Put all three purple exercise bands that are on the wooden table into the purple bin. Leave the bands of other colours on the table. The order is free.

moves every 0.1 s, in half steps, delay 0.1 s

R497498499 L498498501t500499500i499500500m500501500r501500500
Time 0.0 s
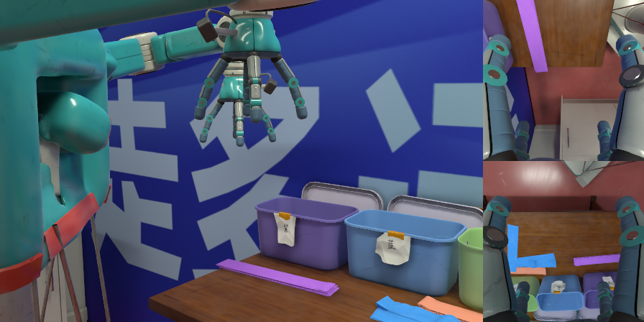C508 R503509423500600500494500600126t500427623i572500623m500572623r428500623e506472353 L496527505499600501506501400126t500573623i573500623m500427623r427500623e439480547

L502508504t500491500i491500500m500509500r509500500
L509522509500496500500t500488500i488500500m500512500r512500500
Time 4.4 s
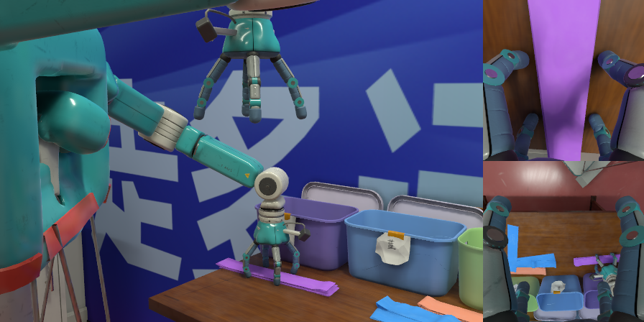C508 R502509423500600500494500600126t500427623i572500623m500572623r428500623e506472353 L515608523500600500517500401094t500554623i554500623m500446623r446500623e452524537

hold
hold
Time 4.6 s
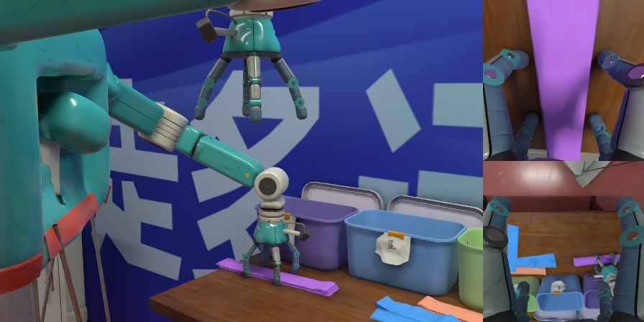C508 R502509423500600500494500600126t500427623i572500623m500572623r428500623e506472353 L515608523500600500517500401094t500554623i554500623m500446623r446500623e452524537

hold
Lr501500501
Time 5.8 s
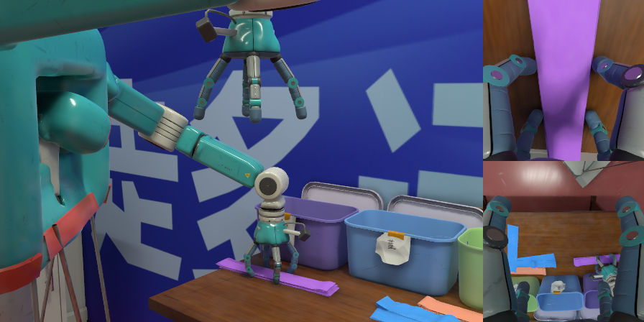C508 R502509423500600500494500600126t500427623i572500623m500572623r428500623e506472353 L516608523500600501517500401076t500546623i544500623m500456623r455500623e452524537

L497504499t500495500i495500500r505500500
Lt500495500i495500500m500505500r505500500
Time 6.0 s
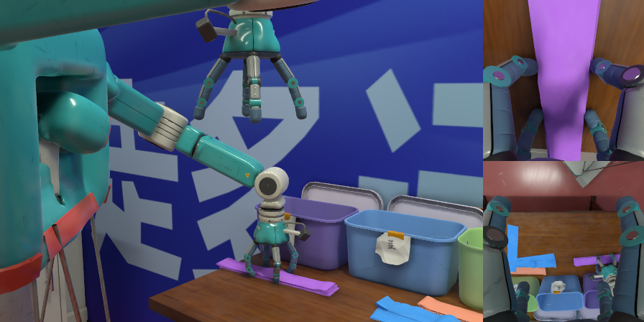C508 R502509423500600500494500600126t500427623i572500623m500572623r428500623e506472353 L516608523500600501517501401073t500544623i542500623m500457623r456500623e452524537

Lt500495500i495500500m500505500r505500500
L497502499498500501500t500495500i495500500m500505500r505500500
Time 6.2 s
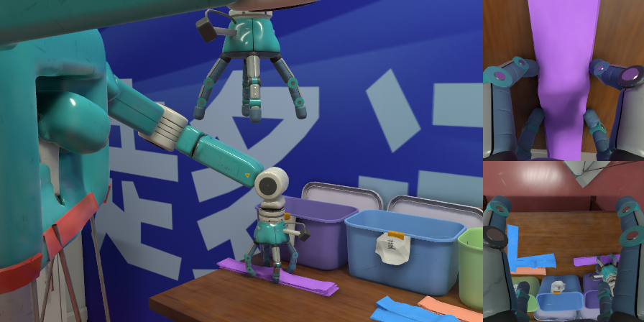C508 R502509423500600500494500600126t500427623i572500623m500572623r428500623e506472353 L516608523500600500517500401069t500542623i540500623m500459623r457500623e452524537

Lt500495500i495500500r505500500
Lt500495500i495500500m500505500r505500500
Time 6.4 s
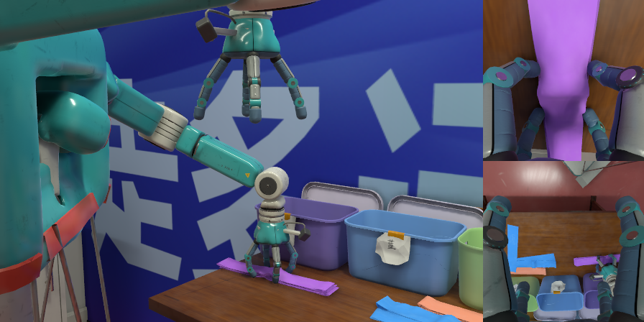C508 R502509423500600500494500600126t500427623i572500623m500572623r428500623e506472353 L516608523500600500517500401067t500540624i540500623m500459623r459500623e452524537

Lt500494500r505500500
L497504499t500494500i495500500m500505500r505500500
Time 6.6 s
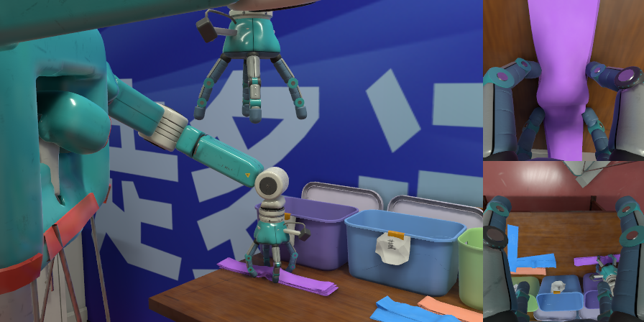C508 R502509423500600500494500600126t500427623i572500623m500572623r428500623e506472353 L516608523500600500517500401064t500538624i538500623m500460623r460500623e452524537

Lt500494500i495500500m500505500r505500500
Lt500493499i495500500m500505500r505500500
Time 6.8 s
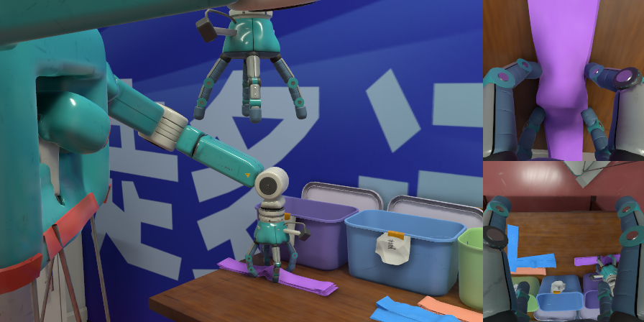C508 R502509423500600500494500600126t500427623i572500623m500572623r428500623e506472353 L516608523500600500517500401062t500536624i537500623m500461623r461500623e452524537

Lt500493499i500500499m500505500r505500500
L496502500t500493499i501500500m500505500r505500500
